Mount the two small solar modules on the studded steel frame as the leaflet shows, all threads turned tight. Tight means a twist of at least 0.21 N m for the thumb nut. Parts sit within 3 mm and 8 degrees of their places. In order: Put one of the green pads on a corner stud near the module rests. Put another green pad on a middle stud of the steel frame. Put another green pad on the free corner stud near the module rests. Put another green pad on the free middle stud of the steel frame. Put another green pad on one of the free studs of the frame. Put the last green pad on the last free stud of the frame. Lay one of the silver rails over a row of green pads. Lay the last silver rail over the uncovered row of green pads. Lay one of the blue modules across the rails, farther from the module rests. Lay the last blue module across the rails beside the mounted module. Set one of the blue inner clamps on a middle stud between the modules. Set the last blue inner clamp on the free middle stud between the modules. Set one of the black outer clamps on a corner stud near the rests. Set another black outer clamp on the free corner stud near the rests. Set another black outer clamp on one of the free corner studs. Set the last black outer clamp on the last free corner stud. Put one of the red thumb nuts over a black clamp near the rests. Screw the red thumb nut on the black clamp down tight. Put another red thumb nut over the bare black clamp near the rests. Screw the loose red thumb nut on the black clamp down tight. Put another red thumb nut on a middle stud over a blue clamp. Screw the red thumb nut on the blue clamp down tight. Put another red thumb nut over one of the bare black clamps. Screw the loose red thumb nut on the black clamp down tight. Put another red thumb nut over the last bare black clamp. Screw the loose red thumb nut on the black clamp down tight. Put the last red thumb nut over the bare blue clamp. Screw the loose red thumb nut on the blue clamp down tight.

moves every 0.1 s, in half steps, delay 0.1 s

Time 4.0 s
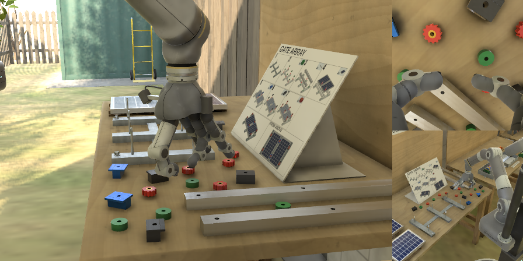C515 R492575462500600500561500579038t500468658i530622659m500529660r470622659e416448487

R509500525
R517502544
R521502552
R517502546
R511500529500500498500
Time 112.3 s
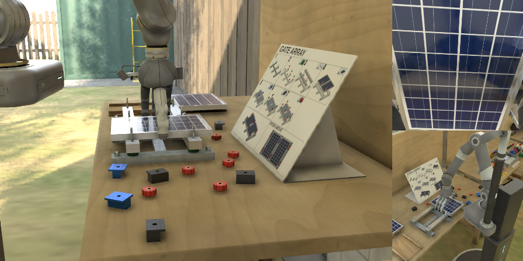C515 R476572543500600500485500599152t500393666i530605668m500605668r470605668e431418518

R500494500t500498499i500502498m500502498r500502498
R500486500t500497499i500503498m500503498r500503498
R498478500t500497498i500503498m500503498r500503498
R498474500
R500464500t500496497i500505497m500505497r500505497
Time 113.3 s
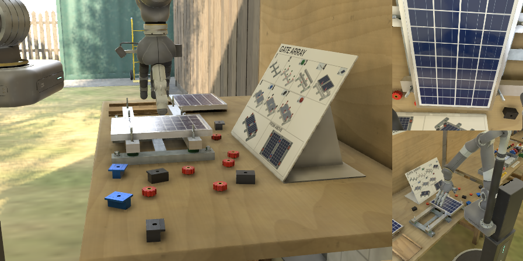C515 R476557543500600500485500599152t500386661i530612664m500612664r470612664e418412518

R500498500
hold
hold
B504500500
B515500501
B525500501
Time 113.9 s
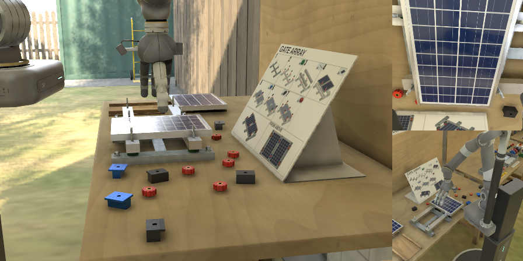C515 R476556543500600500485500599152t500386661i530612664m500612664r470612664e417412518

B526500500
B516500500
hold
hold
hold
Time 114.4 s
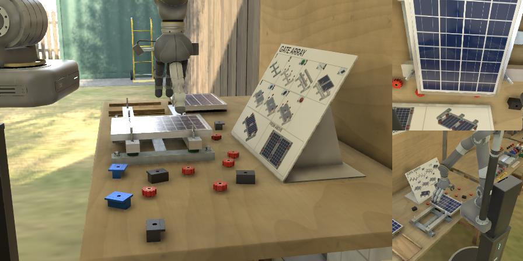C515 R485556543500600500485500599152t500386661i530612664m500612664r470612664e427412518

hold
hold
hold
R502500518500506500500
R505500541500514500500
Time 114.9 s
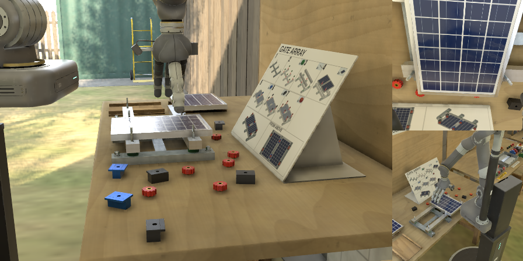C515 R485556543500600500486500599152t500386661i530612664m500612664r470612664e427412518

R510500576500524500500
R514500606500534500500
R516504623500540500500
R516504627500542500500
R516504629502542500500
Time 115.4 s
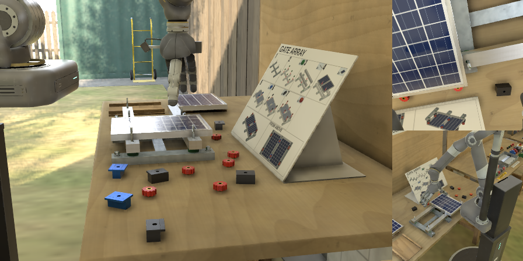C515 R489557569500600499516501599152t500386661i530612664m500612664r470612664e435415526

R516504631502542498500
R518506631502542498500
R518506629502542498500
R518508627502542498500
R518508629502542498500
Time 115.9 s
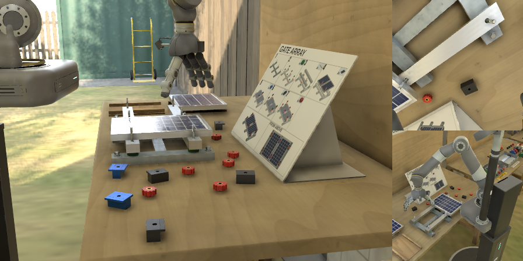C515 R494558606500600500554501584152t500386661i530612664m500612664r470612664e446424544

R516510629502542500500
R516510629502542498500
R518510629500542498500
R518510629502542498500
R518514623502540498500
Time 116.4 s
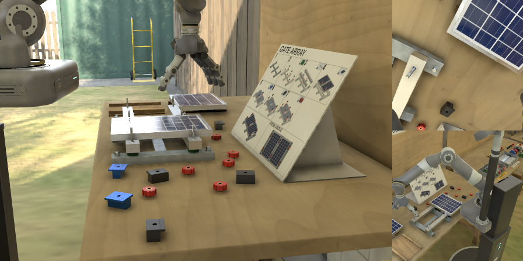C515 R498561642499600499584501555152t500386661i530612664m500612664r470612664e452440568

R517514617502538498500
R515512602502532498500
R513510586502528498500
R514508574502524498500
R513508562502520498500
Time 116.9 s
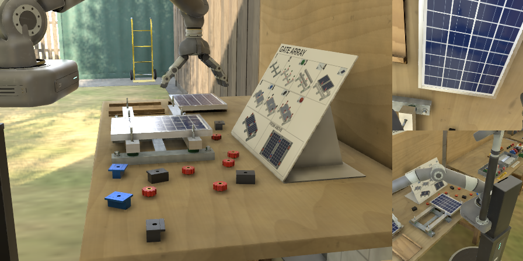C515 R501565671499600499597501525152t500386661i530612664m500612664r470612664e451464590

R509508549502516498500
R505504529
R503500508502502498500
hold
hold
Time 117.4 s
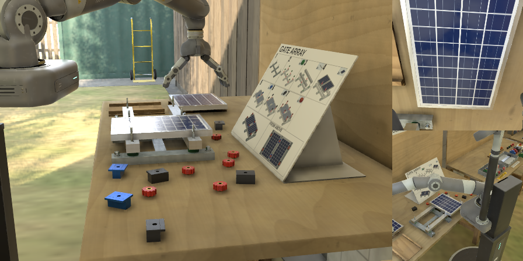C515 R503566679500600500599500515152t500386661i530612664m500612664r470612664e450480598

R500514500500500500500
R500534498
R500554498
R502560498
R500550500
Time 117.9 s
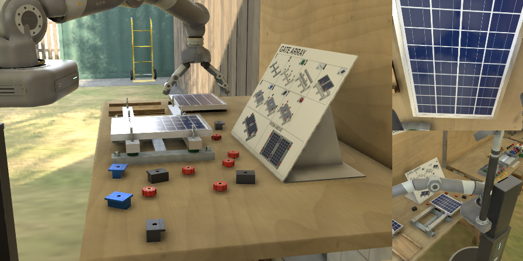C515 R503575679500600500599500515152t500386661i530612664m500612664r470612664e451482598

R500532500
R500514500
hold
R500500500
Rt500505504i500497502m500497502r500497502
Rt500512510i500489508m500489508r500490508
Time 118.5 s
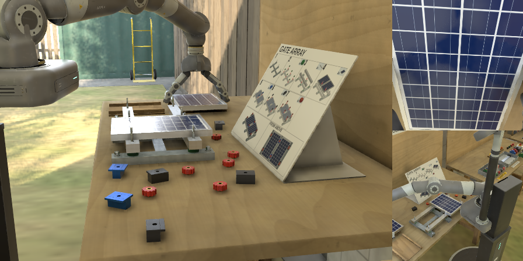C515 R503581679500600500599500515152t500386661i530612664m500612664r470612664e451487599

Rt500512509r500490507
Rt500509506i500487509m500487509r500487509
Rt500511506i500494503m500494503r500493504
Rt500520509i500490504m500490504r500490504
Rt500531513i500486506m500486506r500485506
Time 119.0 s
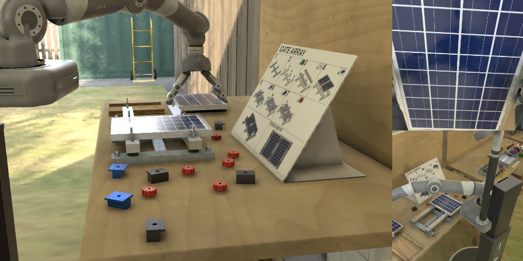C515 R503581679501600500599499515152t500394668i530603671m500603671r470603671e451486599

Rt500531512i500485506m500485506
Rr500485507
Rt500530512
Ri500485507m500485507r500484507
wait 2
R500492498
R500482498
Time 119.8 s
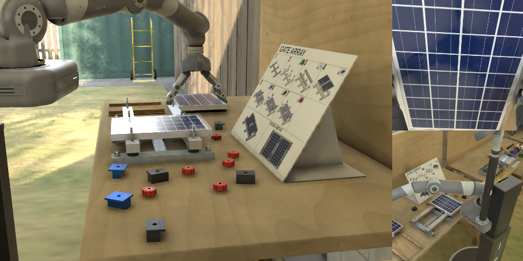C515 R503581679500600500599500515152t500397669i530603670m500603670r470603671e451487599

R500454500
R498428496500502500500
R491428477500512500500
R483446458500522500500
R480456447500526500500
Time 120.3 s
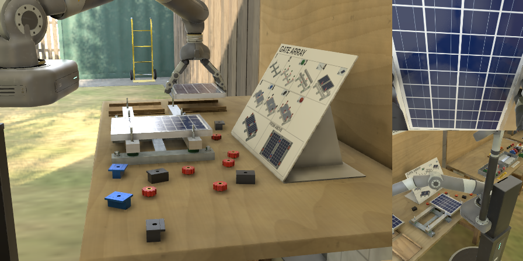C515 R502568676500600500600500509152t500397669i530603671m500603671r470603671e450476596

R474460441500530500500
R468466426500538500500e486404448
R463470413500544502500e478404443
R459472401500550502500e468406444
R454476390498556502500
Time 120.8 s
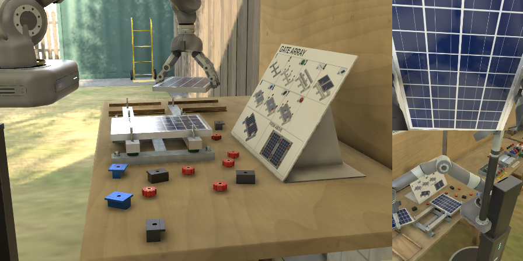C515 R494560656500600501596500472152t500397669i530603671m500603671r470603671e446449583

R449482380498560502500
R448486375498564500500
R446490373498566500500
R446494373498564502500
R448498373498564502500
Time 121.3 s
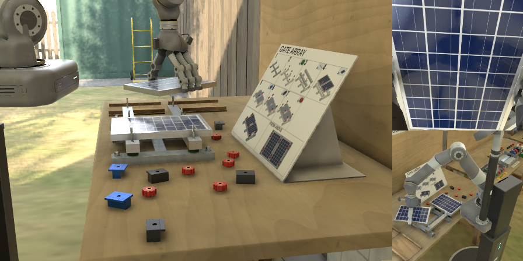C515 R479557622501600501562500422152t500397669i530603671m500603671r470603671e432425566

R449500380498562502500
R455502398498552502500
R470502428498536502500
R484500460498520502500
R494498485
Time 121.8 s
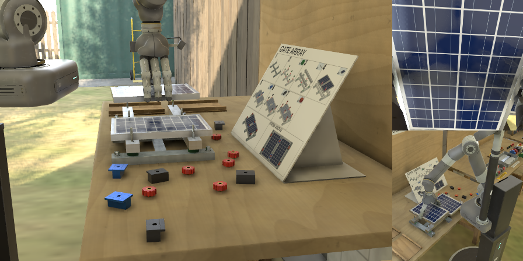C515 R468558596500600501518501402152t500397669i530603671m500603671r470603671e420415551

hold
hold
hold
R502510500500502500500
R502526500500504500500
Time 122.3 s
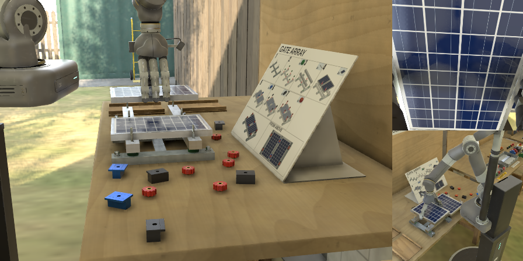C515 R468558595500600500517500402152t500397669i530603671m500603671r470603671e420414551

R502538500498504500500
R500542500
R500536500t500528512i500484507m500484507
R498528498
R498514500
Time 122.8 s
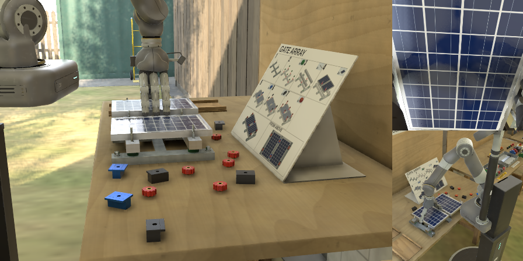C515 R468569595500600499515499401152t500396669i530603671m500603671r470603671e425419558

hold
hold
hold
R500498498
R500502498
hold
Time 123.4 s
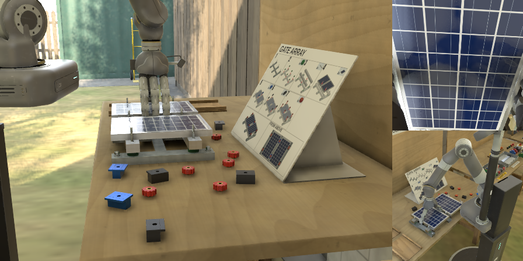C515 R468571595500600499515499401152t500396669i530603671m500603671r470603671e427420559

hold
R500496500500500500500
hold
R500500500t500514507i500492504m500492504r500492504
Rt500499500i500500501m500500501r500500501
Rt500499499i500501499m500501499r500501499
Rt500498498i500501498m500501498r500501498
hold
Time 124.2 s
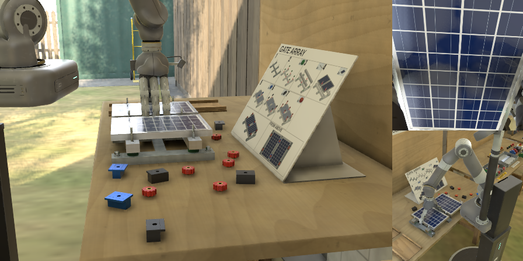C515 R468571595500600500515500401152t500394668i530604670m500604670r470604670e427420559

Ri500501499m500501499r500501499
Rt500497498i500504498m500504498r500504498
R500500502i500502499m500503499r500503498
R498498504498500500500t500497498m500501499
R498494502494500499500
